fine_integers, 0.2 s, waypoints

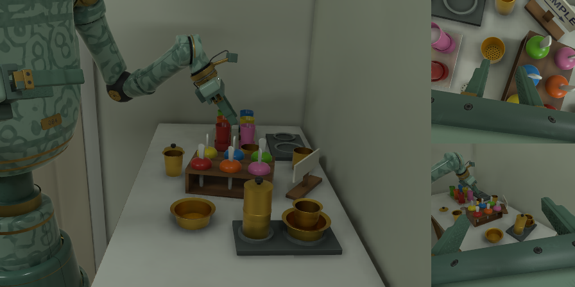R 352 -190 1169, 43 90 -7, 86 -38 35, 110. L 430 354 977, 51 22 -83, 37 -93 -2, 40. Base. Camera 825 -706 1326, -36 86 -35, 92 39 2
35166,-18991,116885,-14654,-13400,-17167,11000,43048,35361,97738,-28419,-5382,-8536,3989,0,0,0

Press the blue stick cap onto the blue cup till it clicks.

35173,-19005,116858,-14650,-13397,-17166,11000,45074,31056,97797,-29186,-3381,-8817,3989,-10,3,0
